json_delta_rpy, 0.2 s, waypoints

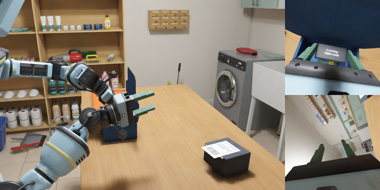R 700 -183 254, 97 15 20, 14 35 -93, 56. L 643 126 108, 70 -1 -71, 0 -100 1, 95. Base. Camera 510 -982 573, 19 92 -34, 98 -20 0

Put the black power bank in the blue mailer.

{"right": {"position": {"x": 0.0, "y": -0.1, "z": 0.1}}, "left": {"position": {"x": 8.2, "y": 0.8, "z": -19.0}, "rotation": {"roll": 0.0, "pitch": 0.0, "yaw": 0.5}, "grip": 0.78}, "base": {"forward": -0.1, "left": 0.0, "turn_left": 0.0}}
